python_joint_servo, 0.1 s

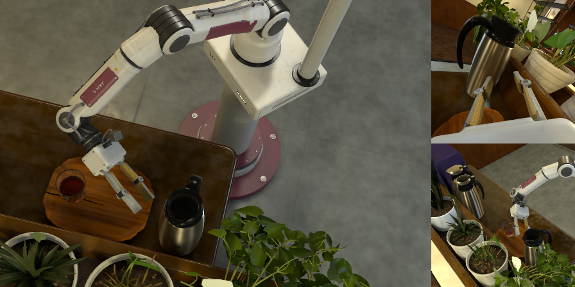R joints -4 57 69 -107 -86 14, 614 304 192, -18 94 -27, 73 32 61, 56. Camera 849 749 1679, -30 -29 -91, -84 53 10
arm.servo_j([-0.066, 1.003, 1.203, -1.865, -1.506, 0.245])
arm.gripper.move(0.056)

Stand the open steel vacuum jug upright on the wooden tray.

arm.servo_j([-0.059, 1.044, 1.123, -1.956, -1.695, 0.207])
